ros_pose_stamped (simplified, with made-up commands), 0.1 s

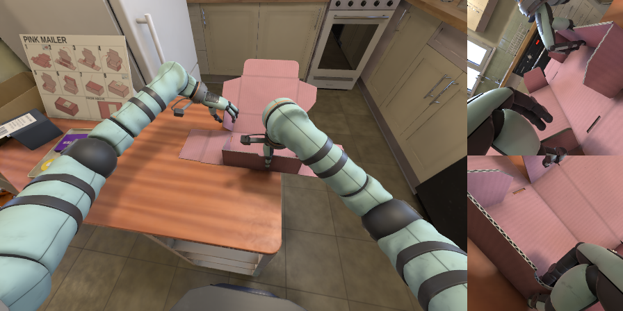R 524 -27 831, -30 0 -95, 95 0 -30, 0, tips 13 26 104, 17 35 103, 4 36 103. L 660 120 869, 20 -21 -96, 2 98 -21, 34, tips 13 -16 104, 18 -63 106, 3 -62 105. Base. Head 9 38. Camera 199 14 1265, 61 12 -78, 14 -99 -3
right_pose: {position: {x: 0.5236, y: -0.0271, z: 0.8312}, orientation: {x: -0.699, y: -0.698, z: 0.108, w: 0.106}}
right_gripper: {position: 0.0000}
right_thumb: {thumb_x: 0.0127, thumb_y: 0.0261, thumb_z: 0.1037}
right_index: {index_x: 0.0172, index_y: 0.0354, index_z: 0.1030}
right_middle: {middle_x: 0.0039, middle_y: 0.0363, middle_z: 0.1026}
left_pose: {position: {x: 0.6604, y: 0.1196, z: 0.8692}, orientation: {x: 0.001, y: 0.989, z: -0.107, w: 0.102}}
left_gripper: {position: 0.0341}
left_thumb: {thumb_x: 0.0126, thumb_y: -0.0158, thumb_z: 0.1045}
left_index: {index_x: 0.0179, index_y: -0.0629, index_z: 0.1057}
left_middle: {middle_x: 0.0034, middle_y: -0.0621, middle_z: 0.1053}
base: {forward: 0.0000, left: 0.0000, turn_left: 0.000}
head: {pan: 0.149, tilt: 0.663}

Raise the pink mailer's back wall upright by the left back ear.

right_pose: {position: {x: 0.5225, y: -0.0278, z: 0.8220}, orientation: {x: -0.699, y: -0.698, z: 0.112, w: 0.109}}
right_thumb: {thumb_x: 0.0169, thumb_y: 0.0592, thumb_z: 0.0872}
right_index: {index_x: 0.0145, index_y: 0.0180, index_z: 0.0925}
right_middle: {middle_x: 0.0045, middle_y: 0.0296, middle_z: 0.0986}
left_pose: {position: {x: 0.6618, y: 0.1106, z: 0.8646}, orientation: {x: 0.000, y: 0.989, z: -0.106, w: 0.102}}
left_gripper: {position: 0.0256}
left_thumb: {thumb_x: 0.0126, thumb_y: -0.0199, thumb_z: 0.1045}
left_index: {index_x: 0.0179, index_y: -0.0564, index_z: 0.1057}
left_middle: {middle_x: 0.0034, middle_y: -0.0571, middle_z: 0.1053}
base: {forward: 0.0000, left: -0.0001, turn_left: 0.000}
